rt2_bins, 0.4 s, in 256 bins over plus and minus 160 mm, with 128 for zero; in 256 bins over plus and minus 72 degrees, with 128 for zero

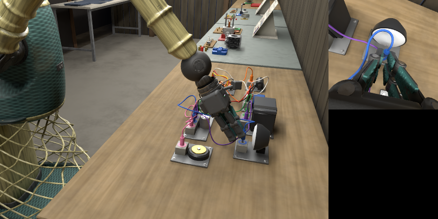R 897 -380 61, 55 -15 -82, -22 -97 2, 12. Base. Camera 755 -1140 501, -8 89 -44, 100 10 0

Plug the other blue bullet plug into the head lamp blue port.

0 128 129 123 128 128 128 255 128 128 128
